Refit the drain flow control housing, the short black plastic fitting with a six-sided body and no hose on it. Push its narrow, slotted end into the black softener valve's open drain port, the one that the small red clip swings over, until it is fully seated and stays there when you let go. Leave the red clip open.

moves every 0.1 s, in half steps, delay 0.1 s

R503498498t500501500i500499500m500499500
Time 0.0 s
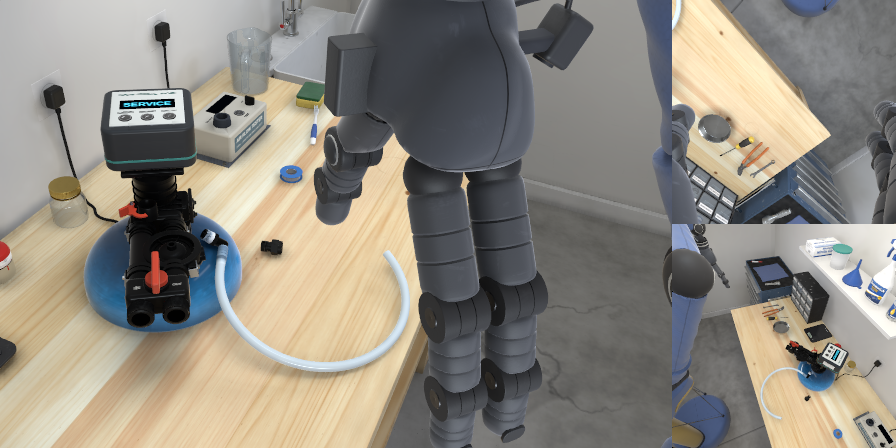C538 R514566319501600501540500408153t500408677i515590678m485590678e565491418

R503502501497500499500t500509500i500491500m500491500
R501506506492498498500t500512500i500488500m500488500e492516537
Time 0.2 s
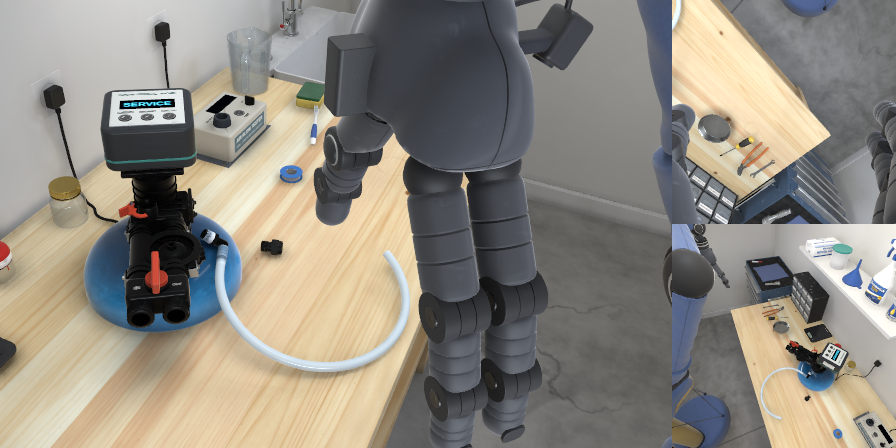C538 R514566319501600501540500408153t500408677i515590678m485590678e565491418

R500514512485494498500t500511500i500489500m500489500
R500520519479494496500t500508499i500490499m500490499
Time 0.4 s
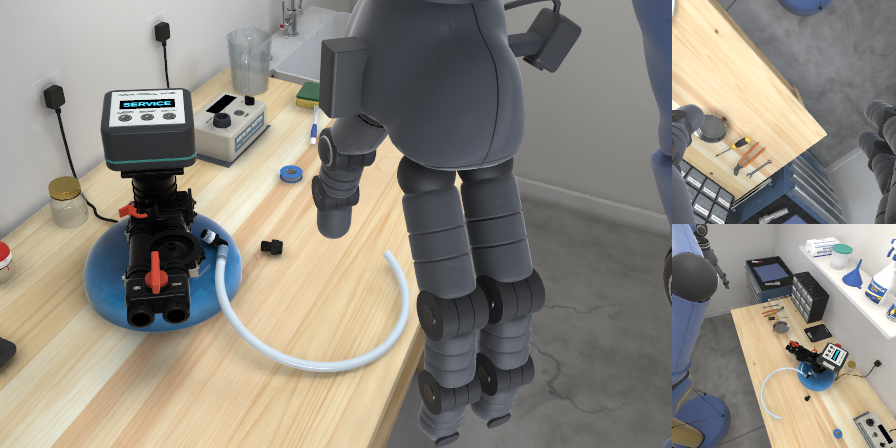C538 R514568320502600497541496409139t500418677i515580679m485580679e564492421

R496526524476494496500t500507500i500489500m500489500
R494532525471492494500t500506500i500489500m500489500e453586615
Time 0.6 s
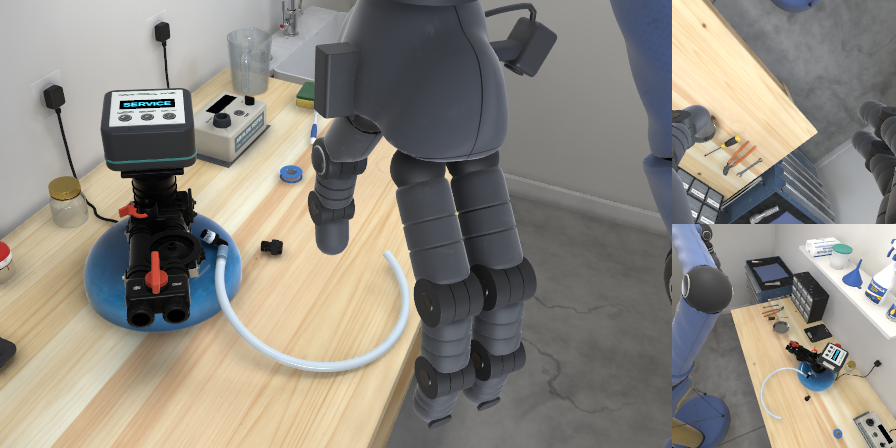C538 R514570322503599488543488411129t500423677i515574678m485574678e560498431

R496534524468490494500t500506500i500489500m500489500
R498534527468492494500t500507500i500489500m500489500
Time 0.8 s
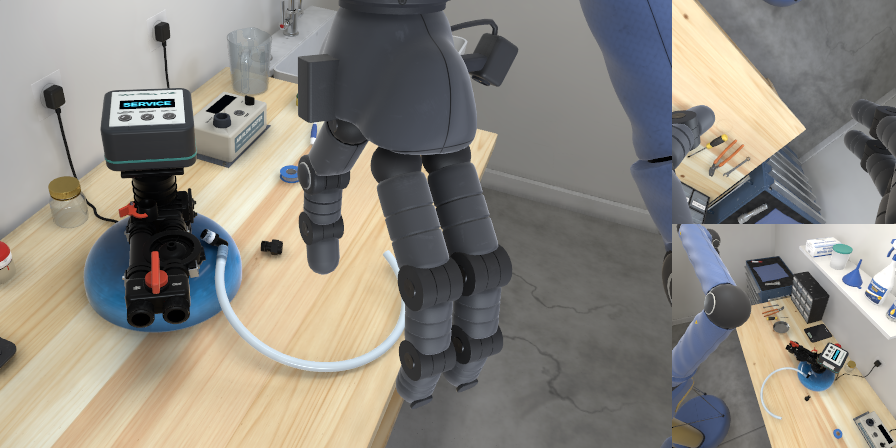C538 R513573324505598480545480413121t500426677i515569678m485569678e555507443

R496536528468492494500t500507500i500489500m500489500
R494536529467492492500t500508500i500489500m500489500
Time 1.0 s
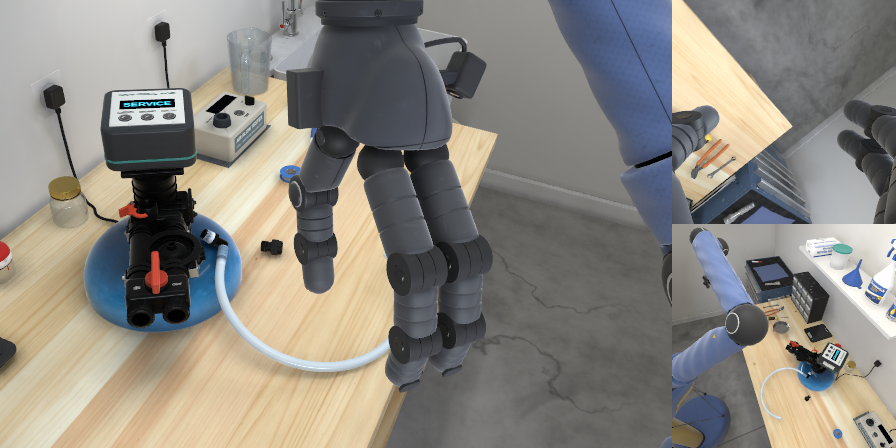C538 R512578328509594467548466419107t500431677i515561678m485561678e551518455

R491538531466492490500t500509500i500489500m500489500
R490540534466492490500t500509500i500488500m500488500
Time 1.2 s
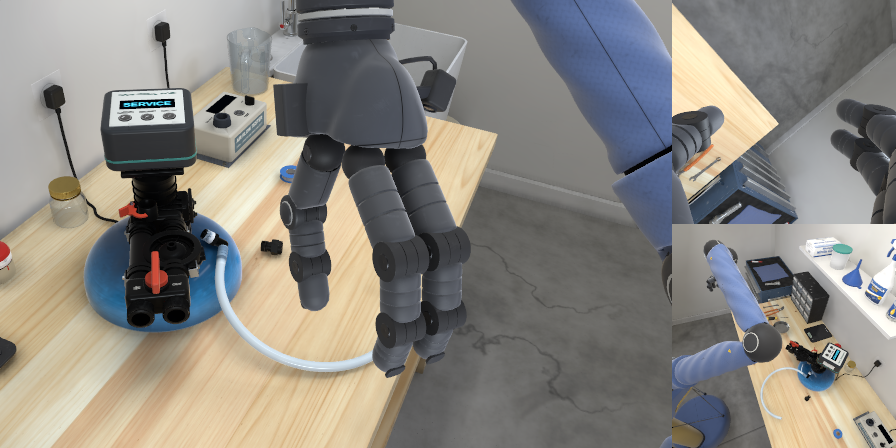C538 R511582330512590459548458423099t500434677i515556678m485556678e547531467

R491544538466492490500t500509500i500488500m500488500e497638595
R492546540466494490500t500509500i500488500m500488500
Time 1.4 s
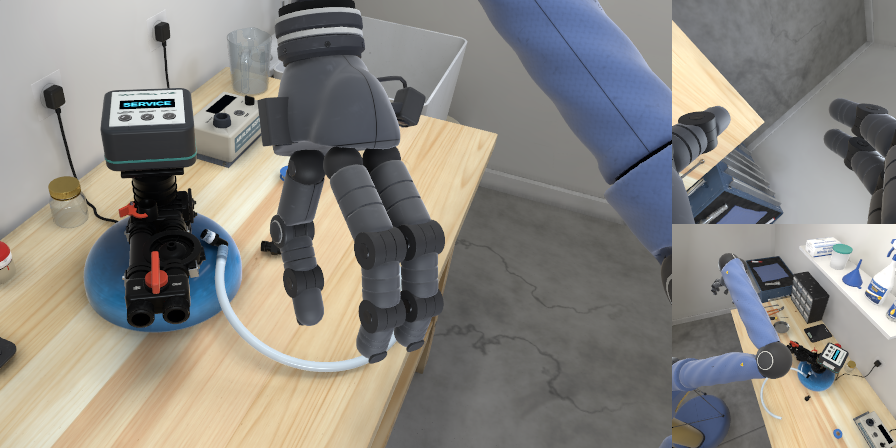C538 R510586334517584448549447431087t500440677i515549678m485549678e545546477

R491546543466494490500t500509500i500489500m500489500
R486548546465494489500t500511500i500495500m500495500
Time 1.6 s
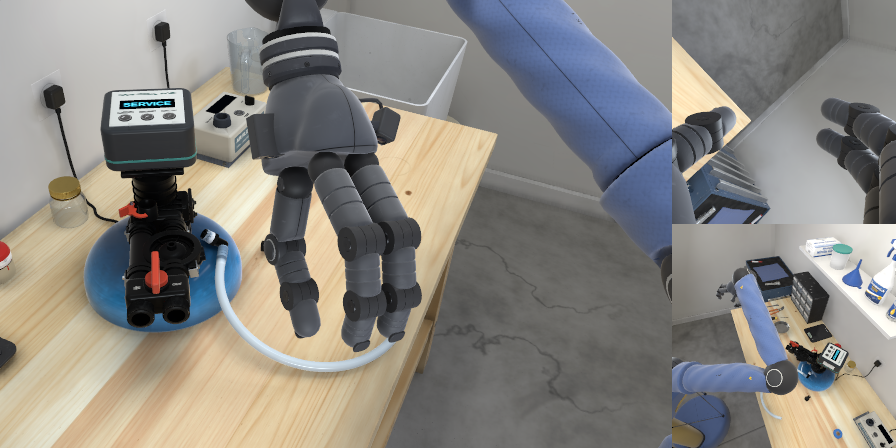C538 R509591338521575438548437440075t500445677i515542678m485542678e545560487

R483552550466494486500t500511500i500496500m500496500
R483556557466496486500t500512500
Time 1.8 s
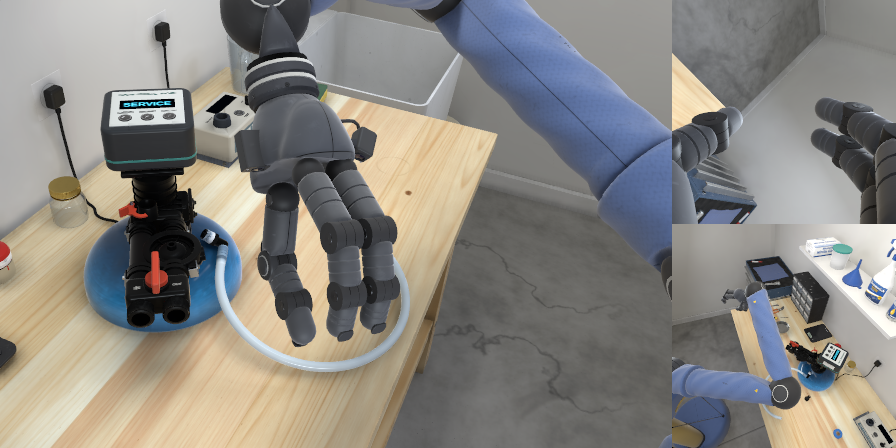C538 R507598344527563427546425453062t500453677i515537678m485537678e547577495

R482558563466498486500t500504499i500495499m500495499
R480564575467498485500t500503500i500499500m500499500
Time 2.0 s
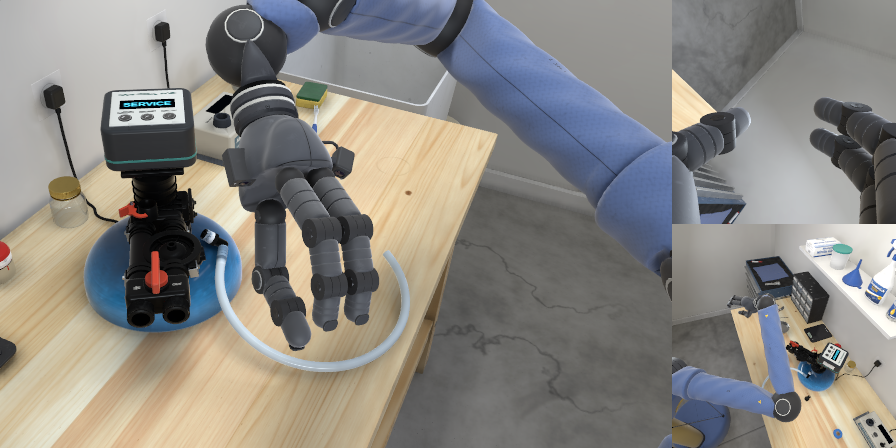C538 R504604351532551420542417464053t500460677i515535678m485535678e550593501

R475572590468500482500t500506499i500496499m500496499
R474572596473502483500t500515497i500491498m500491498e562624528
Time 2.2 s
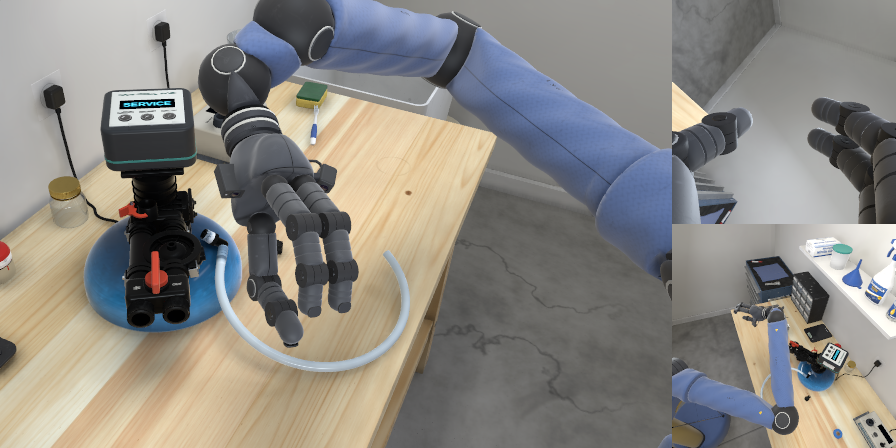C538 R502611360535538415537411475051t500460677i515534678m485534678e556608506

R475568597481506484500t500501500i500500499m500500499
R475562597490508487500t500498501i500504501m500504501
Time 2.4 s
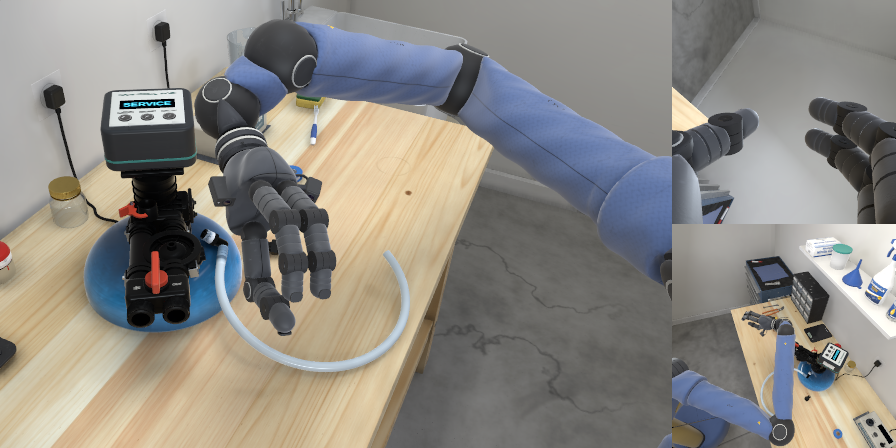C538 R499619371536527411531406484038t500469675i515529677m485529677e564622510

R477560601498510489500
R481554603506514491500e537532510
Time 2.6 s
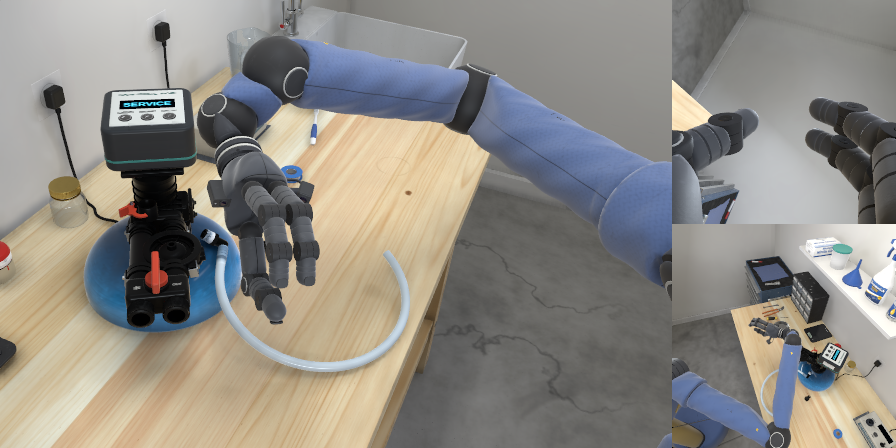C538 R495626382533522408525404486046t500465676i515533678m485533678e570632511

R482550605513516494500i500501500m500501500e531516509
R482546605519518500500e529504508
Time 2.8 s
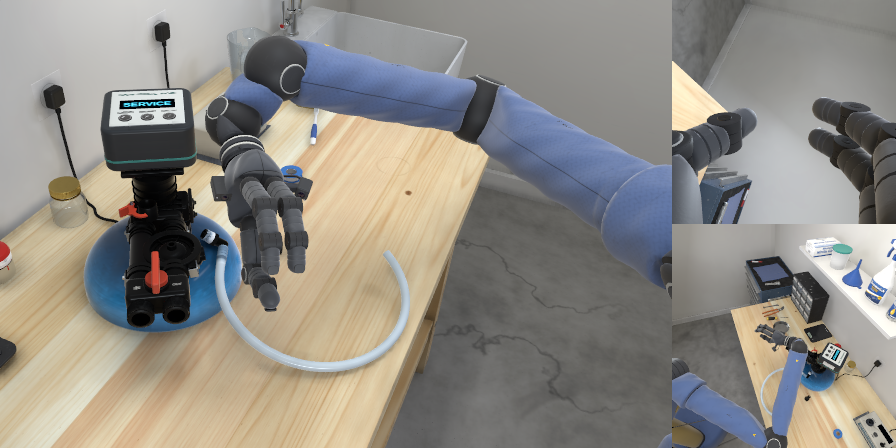C538 R493633394528523407521404483048t500464677i515534678m485534678e575637512

R483546604524520502500e526500508
R489536586525518503500e522500505
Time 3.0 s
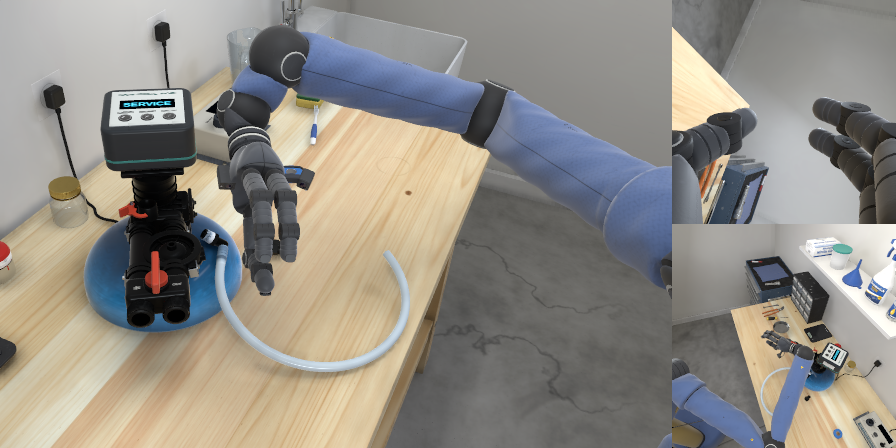C538 R491637403522526406520405478048t500464677i515534678m485534678e580640513

R495528569524516504500
R496522559522514505500e521488508
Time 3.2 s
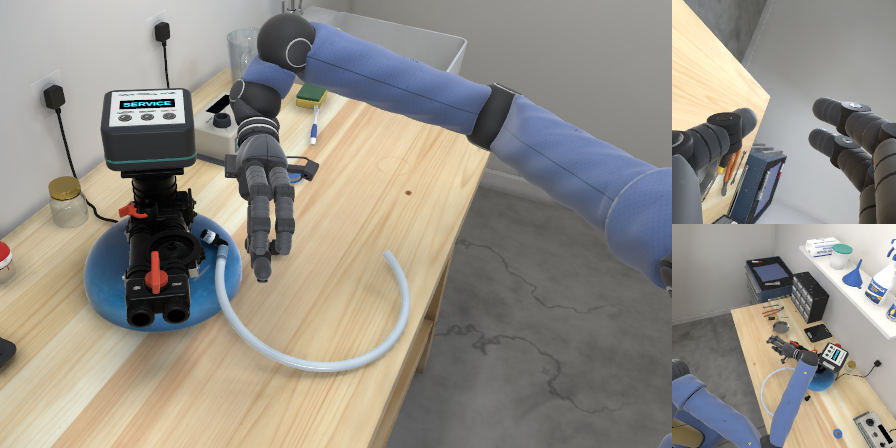C538 R489643416513536408518407467048t500464677i515534678m485534678e583642514

R496524559520516506500e534476514
R495526564524518509500e544472515
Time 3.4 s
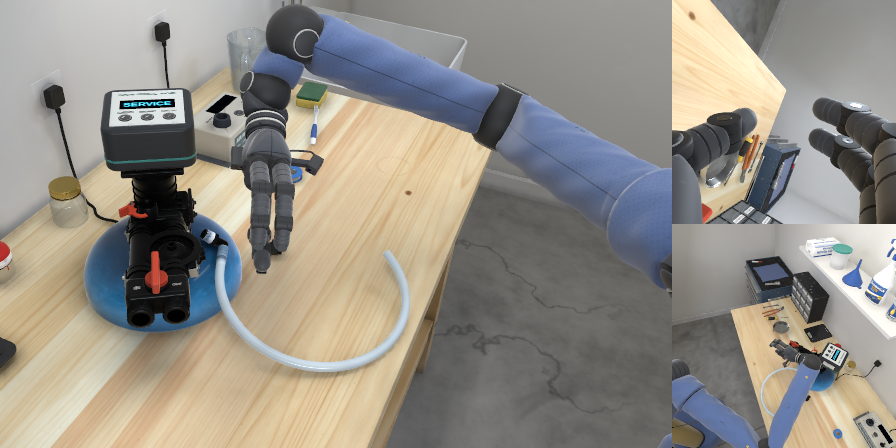C538 R488647423507542410518410459048t500464677i515535678m485535678e587642515

R498528569525520510500e548484513
R498534578529524513500e557502510
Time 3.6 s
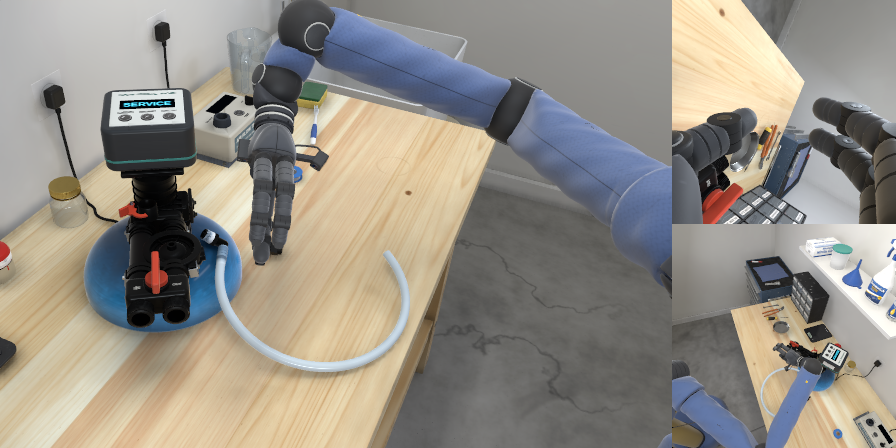C538 R487650430499550413518415451048t500464677i515535678m485535678e592640517

R500544589534530517500
R503552597536534520500
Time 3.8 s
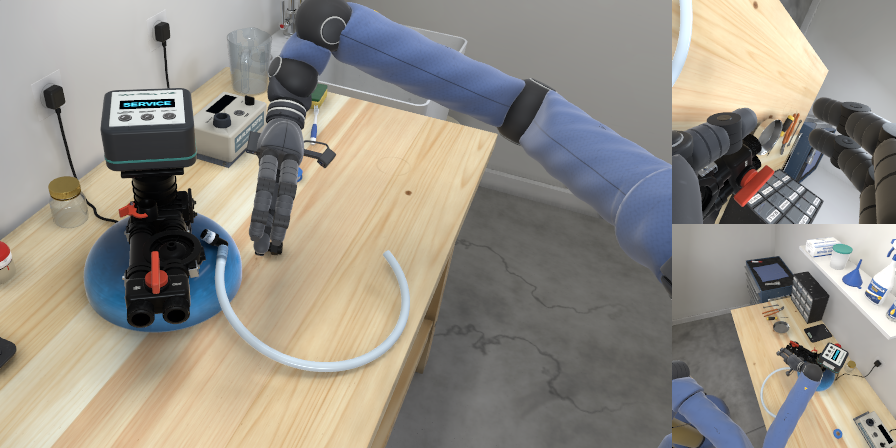C538 R486655440487558420516421441048t500464677i515535678m485535678e599640518

R505556600538536524500e596538500
R508558598539536526500e599548494
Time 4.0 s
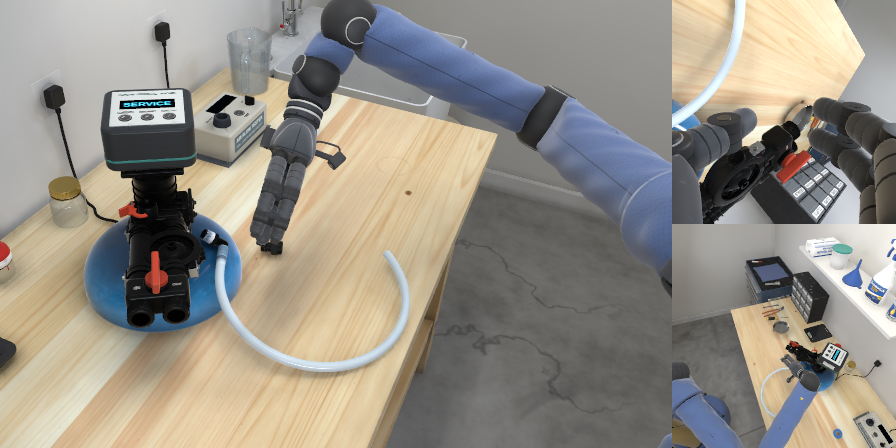C538 R486662451473566430514431429048t500464677i515535678m485535678e608643519

R509560595537538527500e607554487
R509562593537538529500e616562479
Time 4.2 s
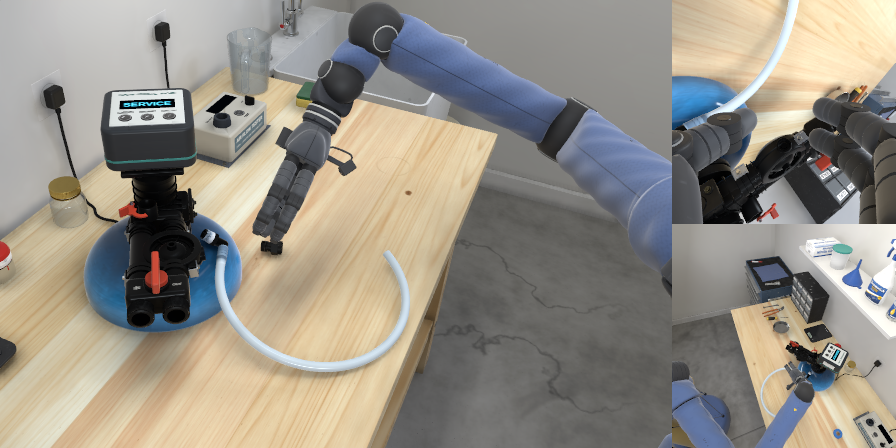C538 R486668460461571441511440421048t500464677i515535678m485535678e619648518

R514566592536536532500e620572467
R515570589534536533500e622584454
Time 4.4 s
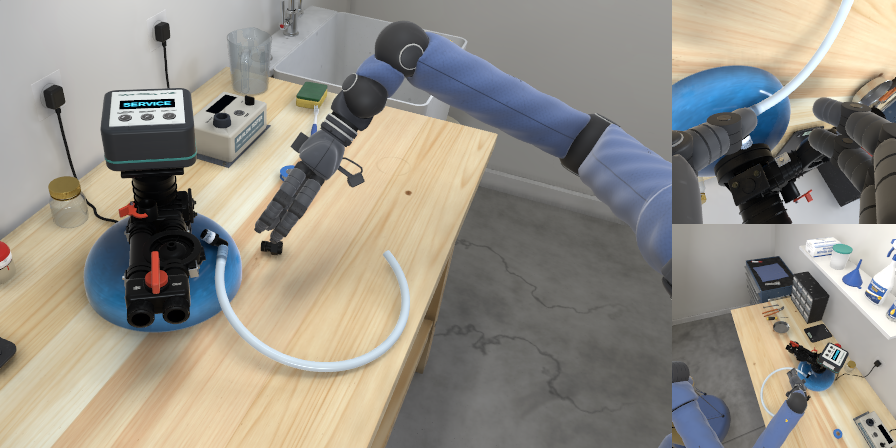C538 R487677474443572461504455411048t500464677i515535678m485535678e632655516

R516570584532534534500e618598440
R515568575530532533500e606606428
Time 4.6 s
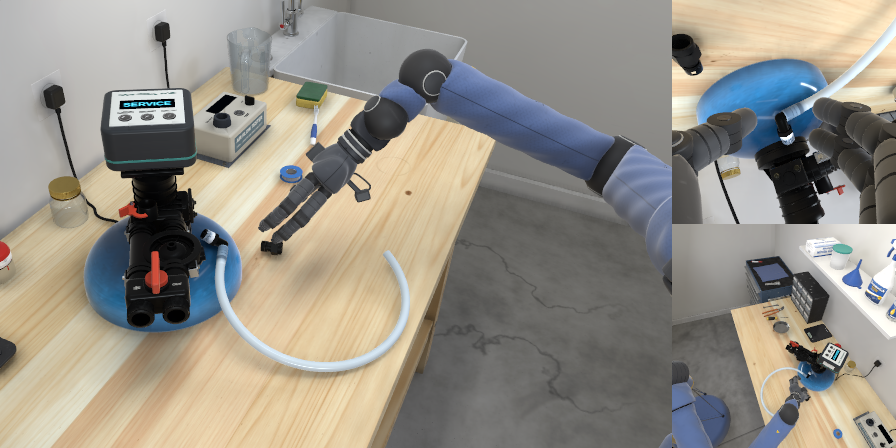C538 R488685484430568477497466406048t500464677i515535678m485535678e645663511

R512562563525528529500e595582433
R511552549521522523500e583540452
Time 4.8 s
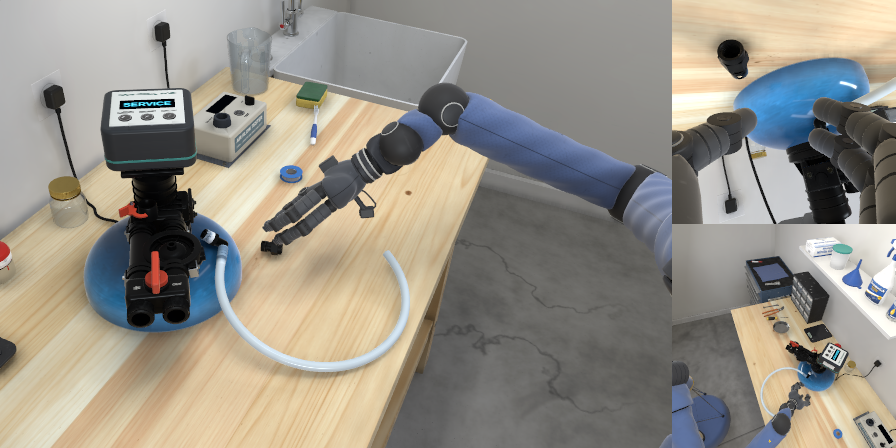C538 R489692493421561492490474404048t500464677i515535678m485535678e657673504

R508536537516516518500e566510469
R505524523511510514500e547500481
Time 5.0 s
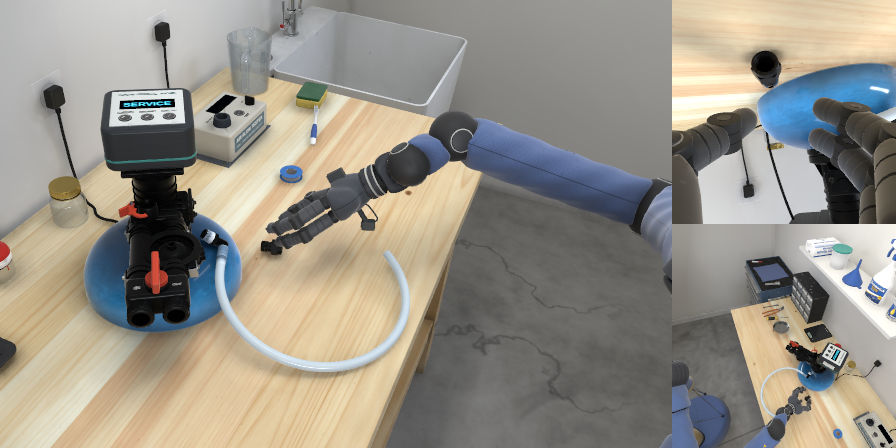C538 R490697499417556501485480403048t500464677i515535678m485535678e666677499

R501516513506508510500e528500488
R500510507504506507500e516504492
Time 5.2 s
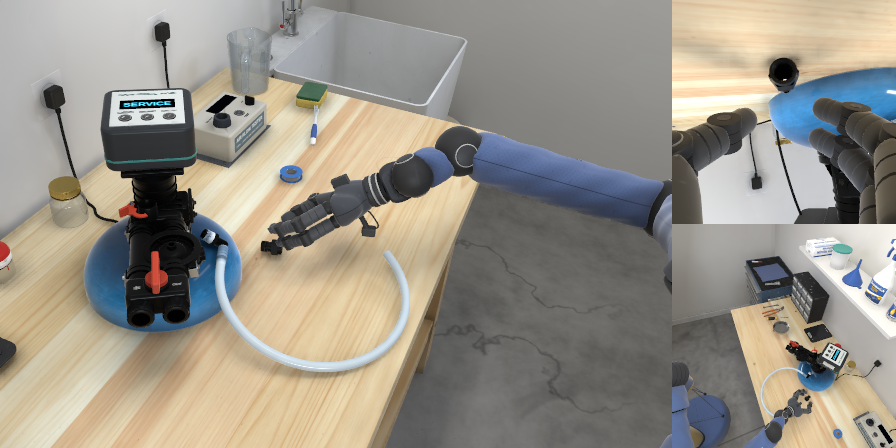C538 R491700501415552506483482403048t500464677i515535678m485535678e671676497

hold
hold
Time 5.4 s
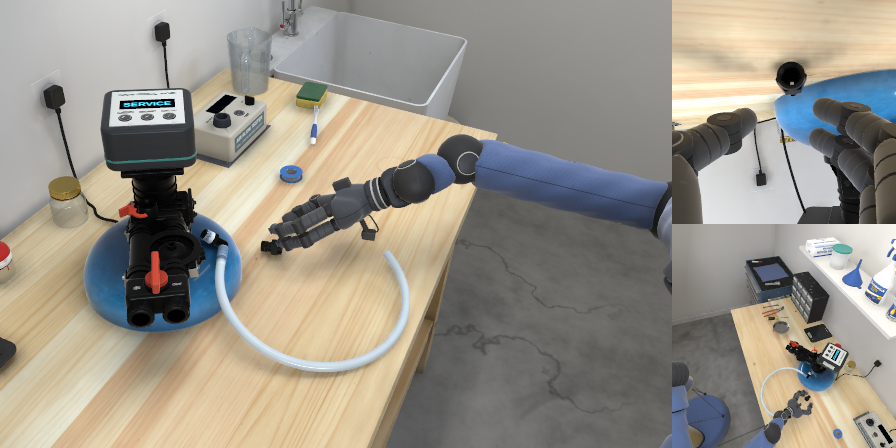C538 R491701502414550508481483403048t500464677i515535678m485535678e673676497

R498496497
hold
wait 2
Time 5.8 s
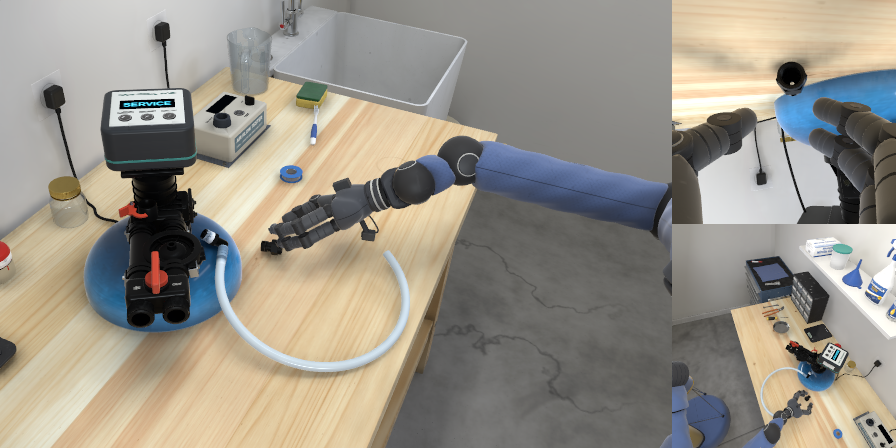C538 R491701502414550508481483403048t500464677i515535678m485535678e674676496

R497494495
hold
hold
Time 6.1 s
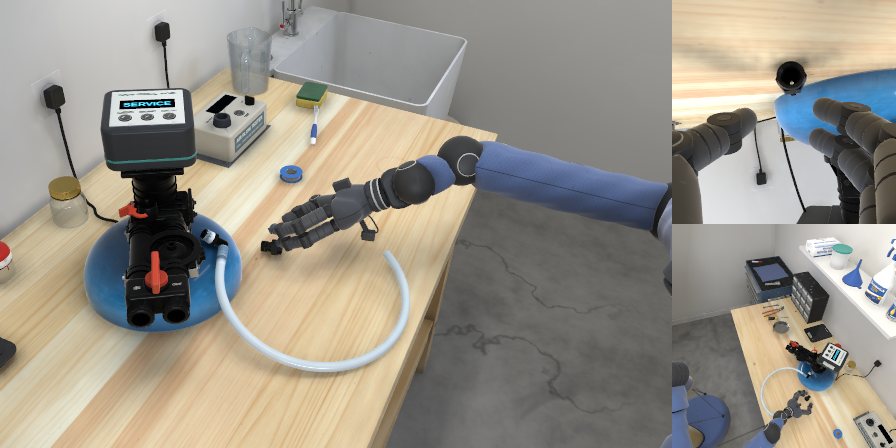C538 R491701502414550508481483403048t500464677i515535678m485535678e673676496

R498498497
R493508492e499484510
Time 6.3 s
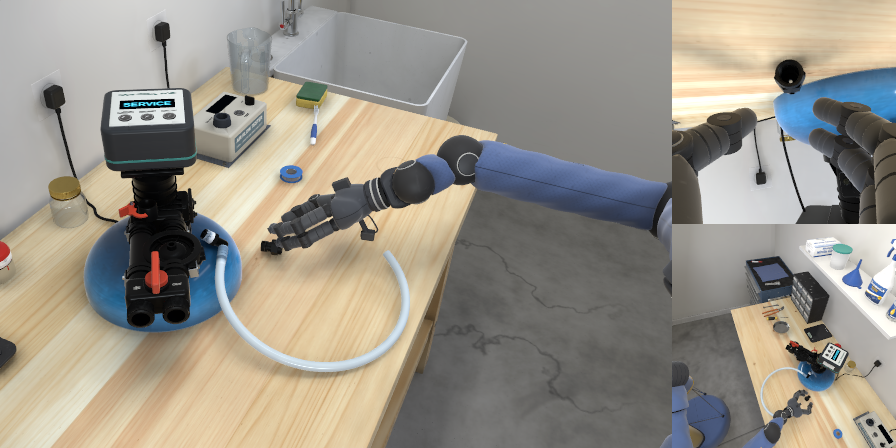C538 R491700502414550508481483403048t500464677i515535678m485535678e673676497

R488520488501502502500e497466518
R487530489e495460522
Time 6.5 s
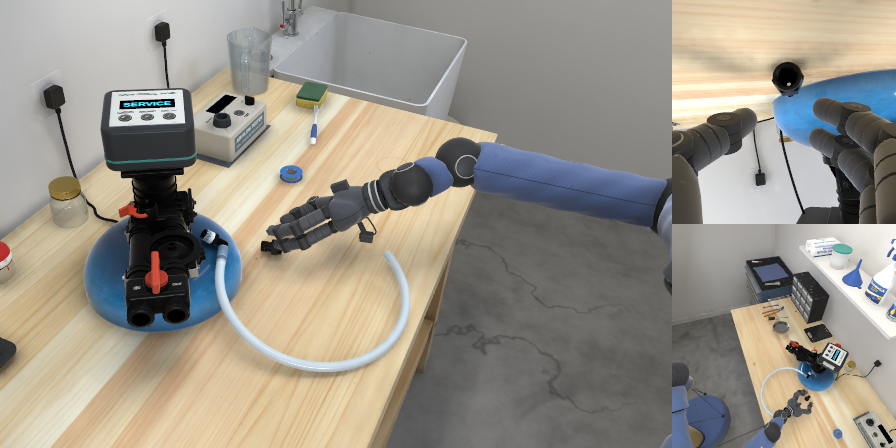C538 R490701502414550508481483403048t500464677i515535678m485535678e673675498

R489532493e492462521
R492526498e492468517
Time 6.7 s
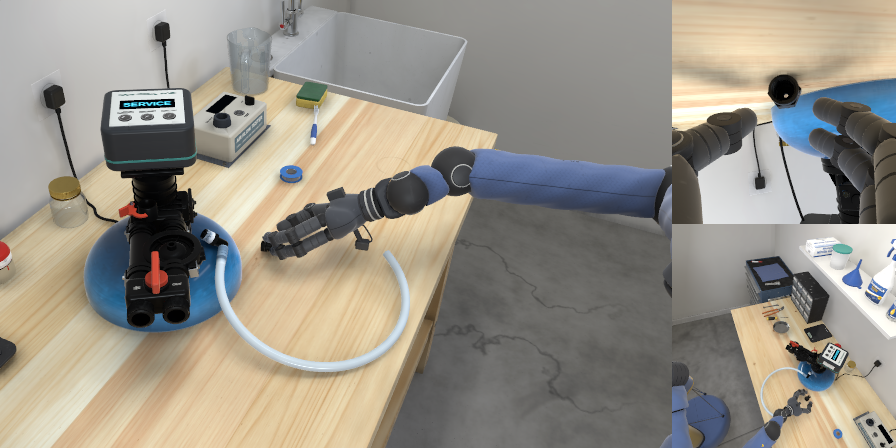C538 R488706500414549509480483403048t500464677i515535678m485535678e673670500

R495516499e491478512
R498506497e492490507
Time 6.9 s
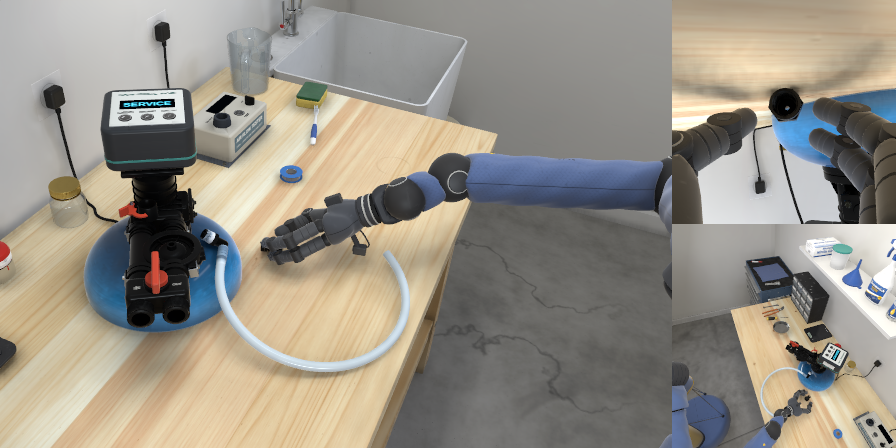C538 R487708501414549509480483403048t500464677i515535678m485535678e672666502

R500502496
hold
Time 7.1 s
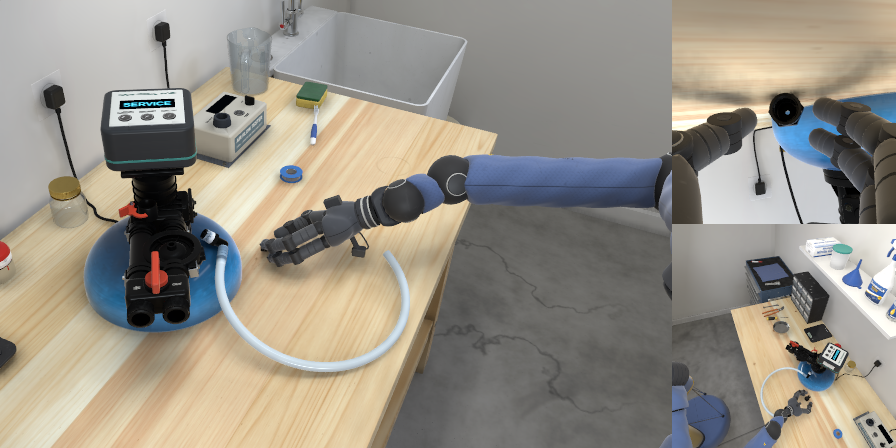C538 R487709500413549509480483403048t500464677i515535678m485535678e672664503

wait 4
R502498499
hold
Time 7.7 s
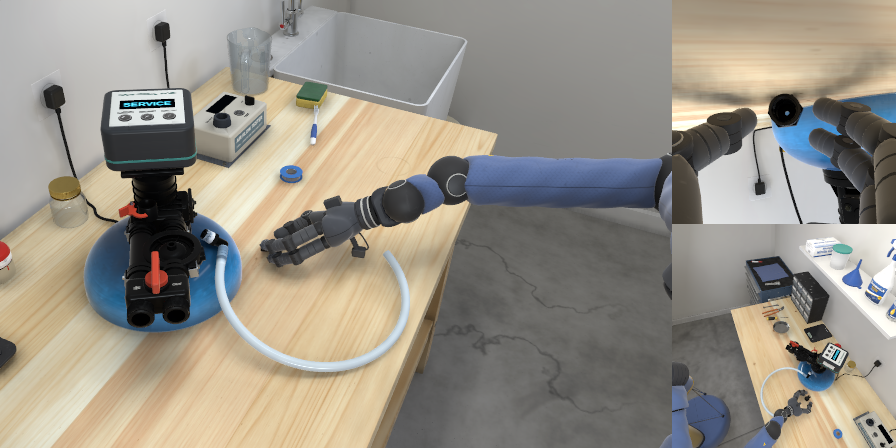C538 R487709500413549509481483403048t500464677i515535678m485535678e672664503

hold
hold
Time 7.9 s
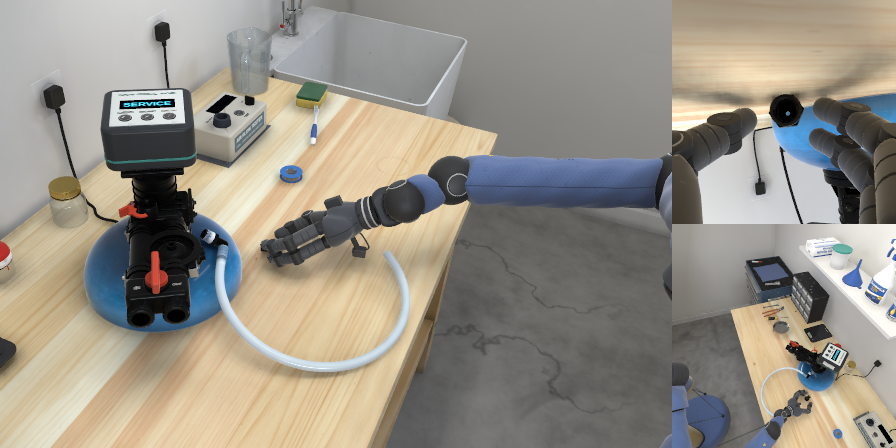C538 R487709501413549509481483403048t500464677i515535678m485535678e672664503

Rt500518500i500489502
Ri500490502
Ri500489502
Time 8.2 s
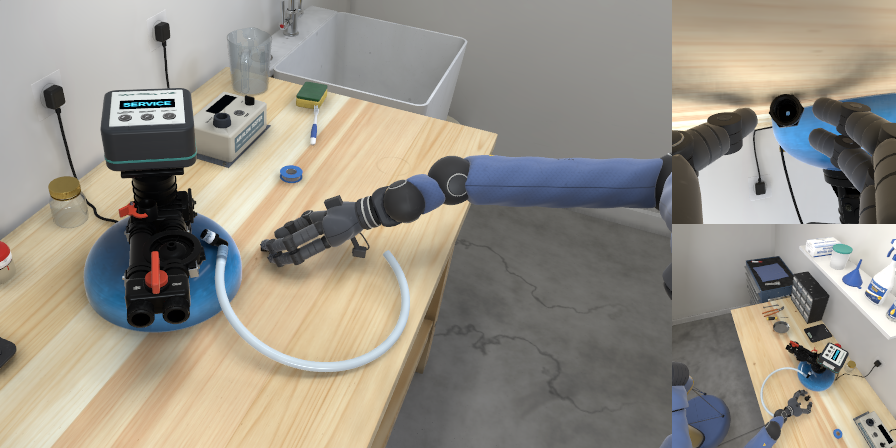C538 R487709501413549509481483403045t500467677i515533678m485535678e672664503

Ri500486499
Rt500505499i500485498
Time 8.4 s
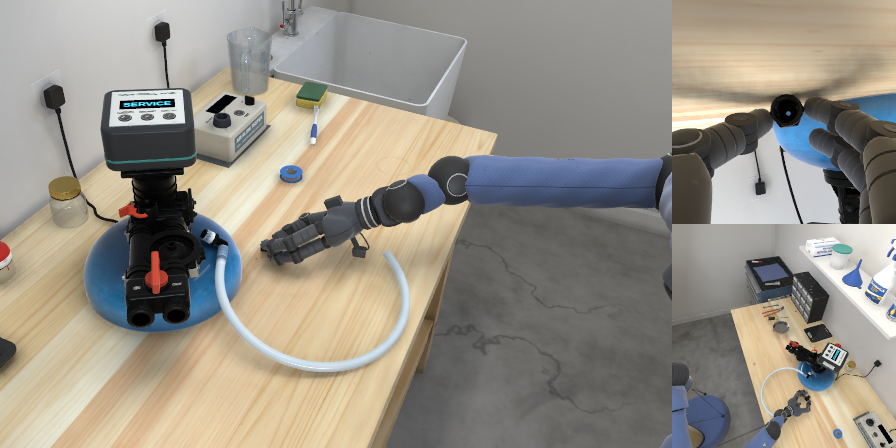C538 R487709501413549509480483403030t500479677i515527680m485535678e672664503

Rt500507498i500483497
Rt500510496
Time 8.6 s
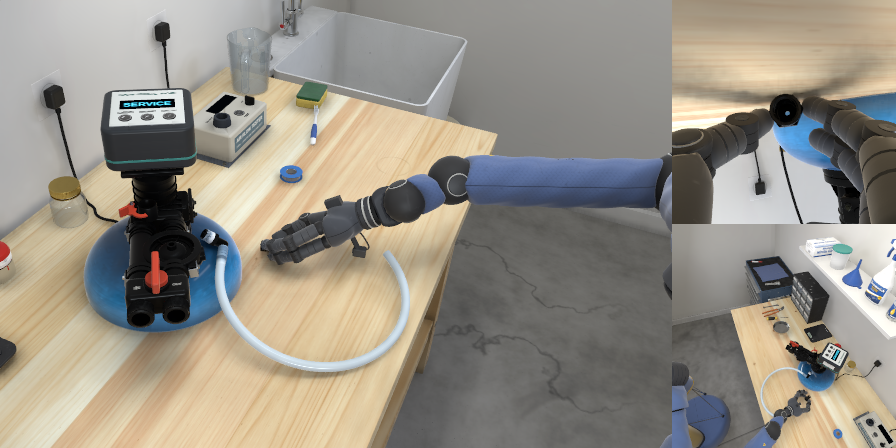C538 R487709500413549509481483403029t500479678i515525681m485535678e672664503

Rt500513495
Rt500515493
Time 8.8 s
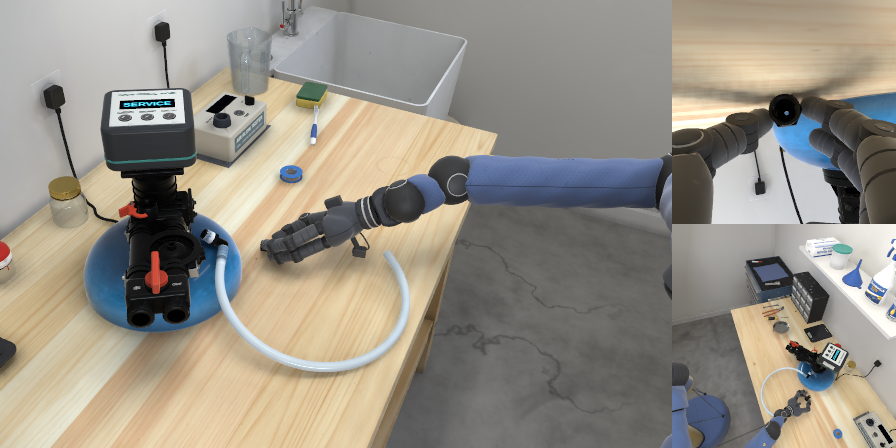C538 R487709500413549509481483403028t500479678i515524682m485535678e672664503

Rt500516493i500485496
hold
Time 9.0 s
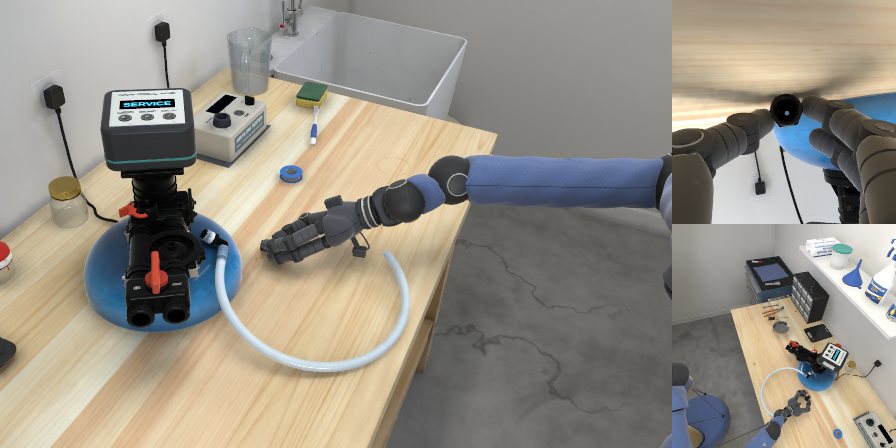C538 R487709501413549509481483403027t500481677i515525682m485535678e672664503

hold
R501482497e495466515
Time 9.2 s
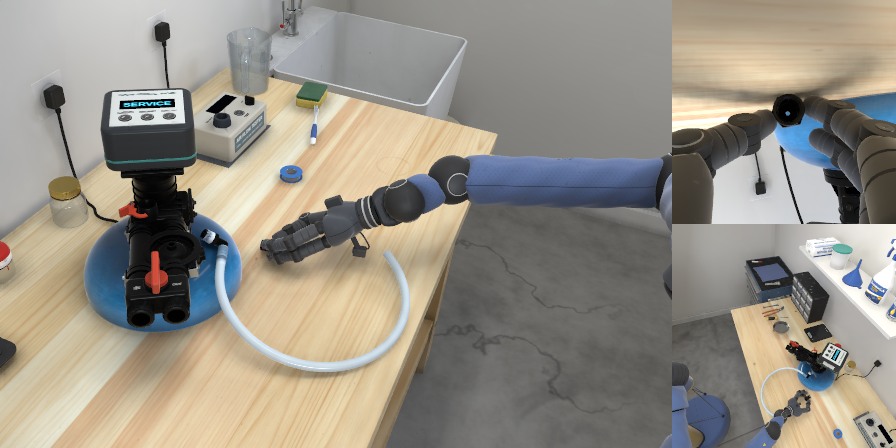C538 R488709501413549509481483403026t500482676i515526683m485535678e672664503

R503466498e496428528
R505452497e494414529
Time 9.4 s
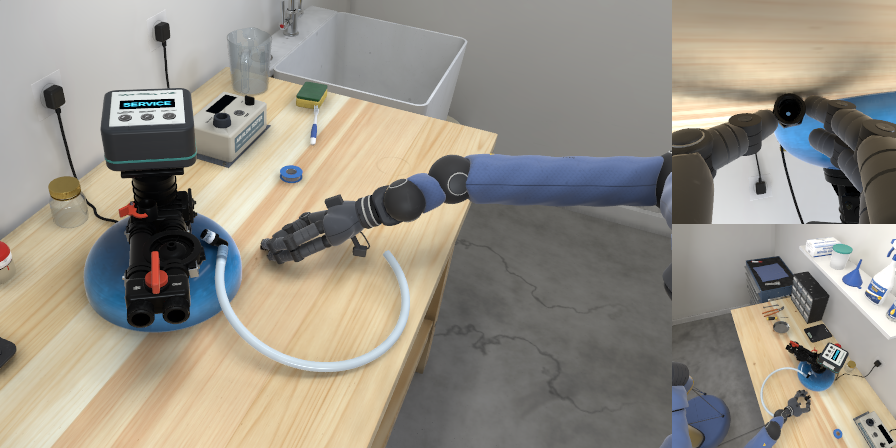C538 R488709501413549509480483403026t500483676i515527683m485535678e672661504

R506446499e495412526
R505452497e493414523
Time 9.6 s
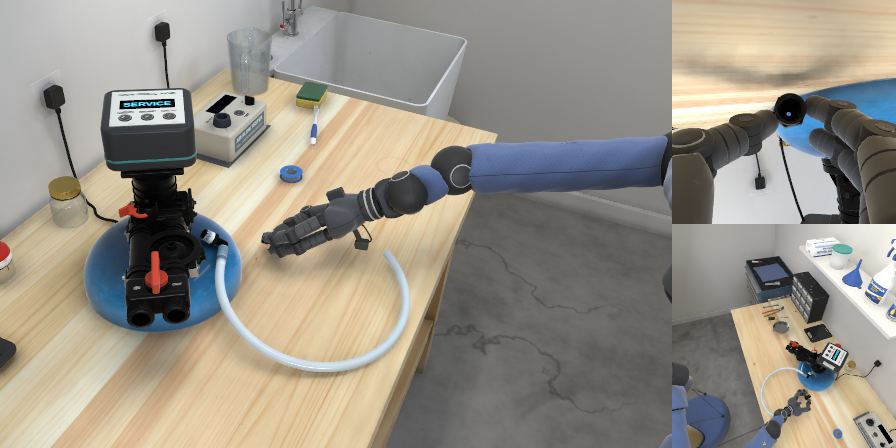C538 R488703501414549509481483403025t500484675i515527683m485535678e672651507

R502462496e493426519
R502478499e495456510
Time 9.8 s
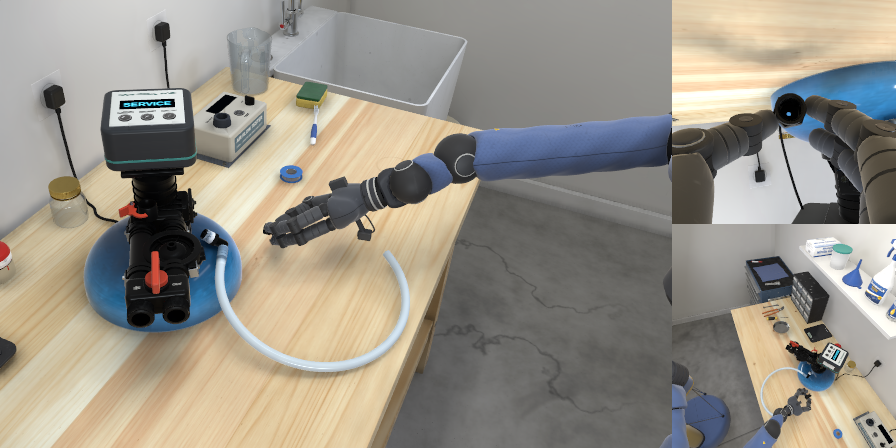C538 R489698500414550509481483403025t500484675i515527683m485535678e672641510

hold
hold
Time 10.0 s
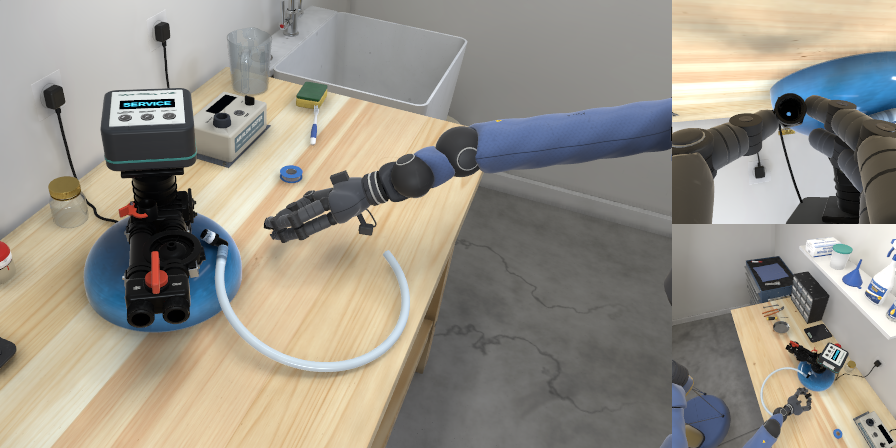C538 R490696500414550509480483403025t500484675i515527683m485535678e672635511

hold
R507480496505492497500
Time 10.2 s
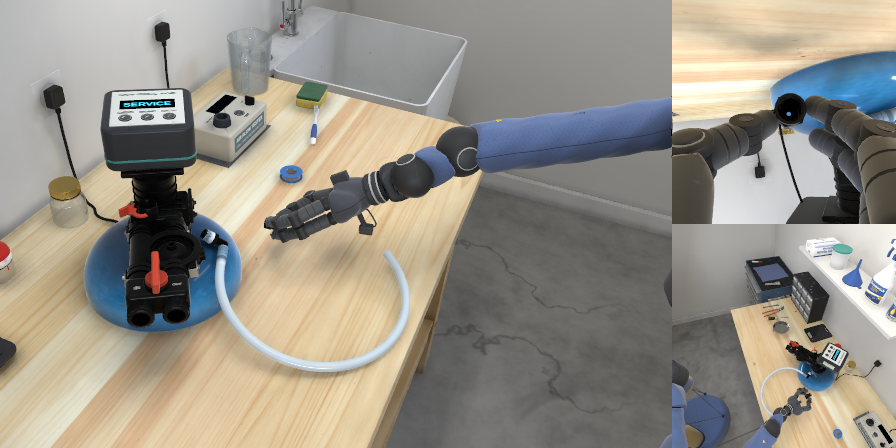C538 R489696501414550509481483403025t500484675i515527683m485535678e672635511

R517458497508484493500
R527438498513474490500e513434502
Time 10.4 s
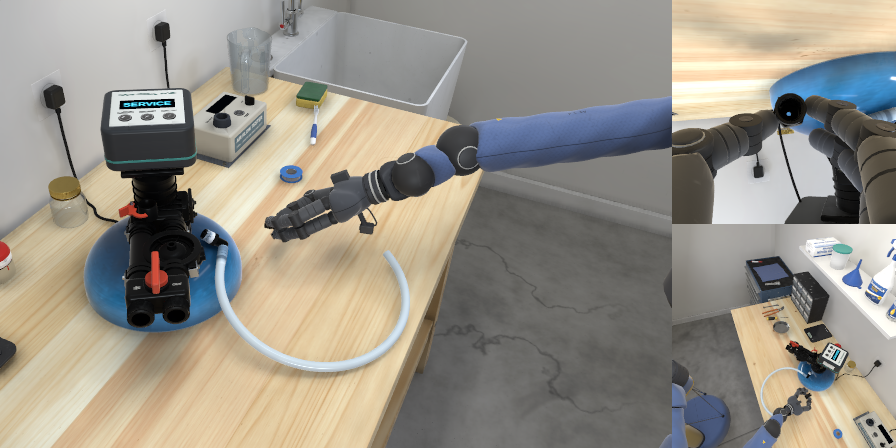C538 R490694500414550507483485403025t500484675i515527683m485535678e672633511

R531424497519466486500e508416502
R530416496525460483500
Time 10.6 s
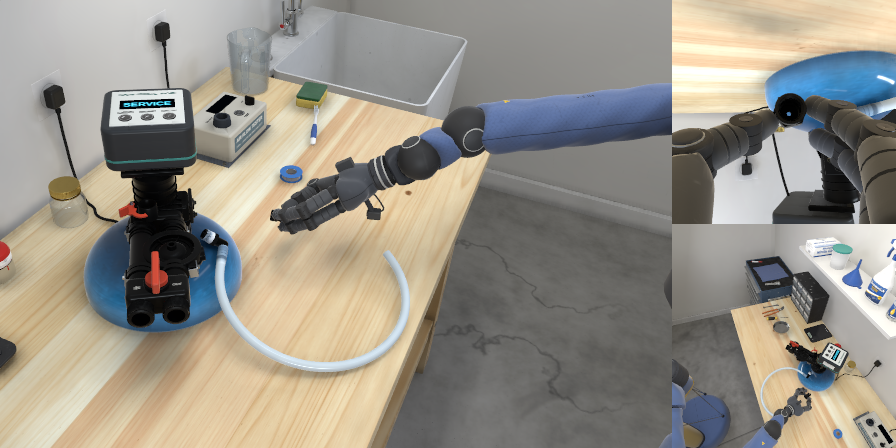C538 R493688500415553502491490401025t500484675i515527683m485535678e674626511

R525414494525458480500
R517414494529456478500e474392507
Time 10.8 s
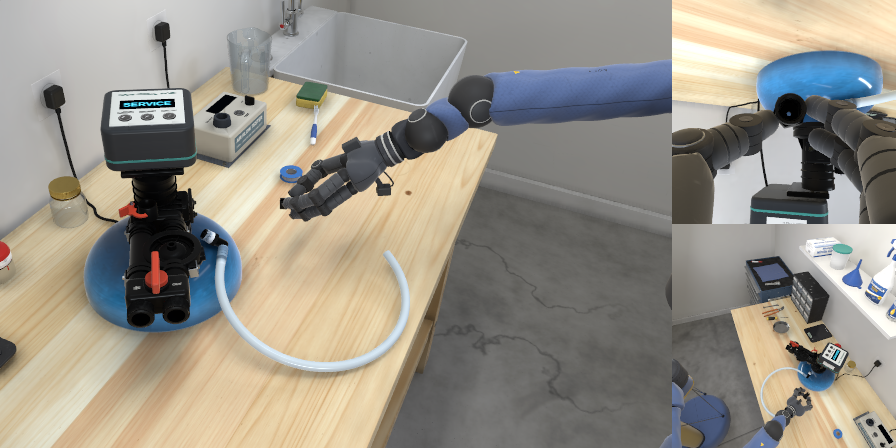C538 R496682500418557497502497400025t500484675i515527683m485535678e675614511

R511420491531456479500e459400506
R503426489533458478500
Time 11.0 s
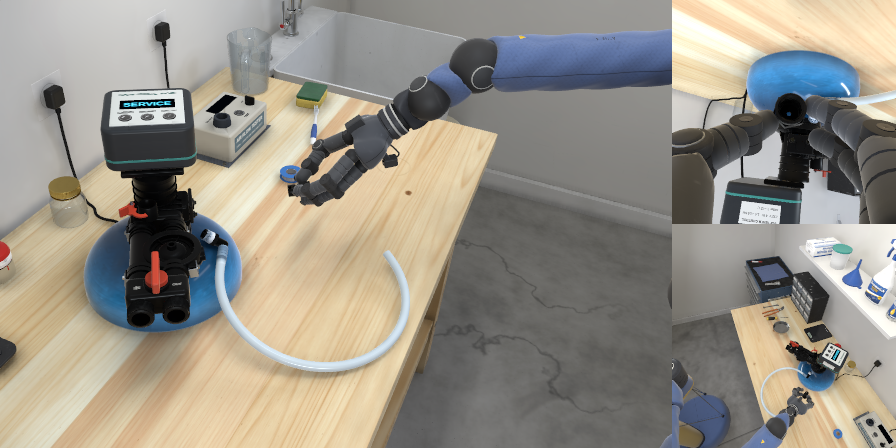C538 R499673499424564490518506402025t500484675i515527683m485535678e673602511

R492430484533460478500e429400506
R483438480533462478500e417428510
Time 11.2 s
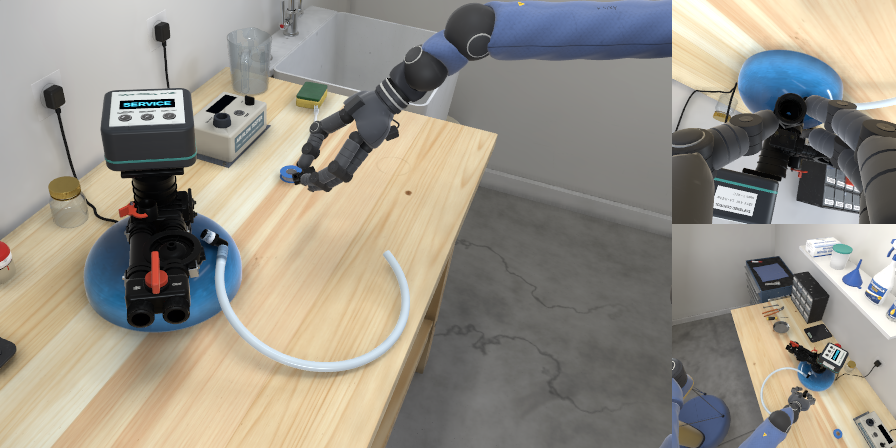C538 R501665499431571487535516408025t500484675i515527683m485535678e668590512

R479446477533464478500e412434509
R474454476532468480500
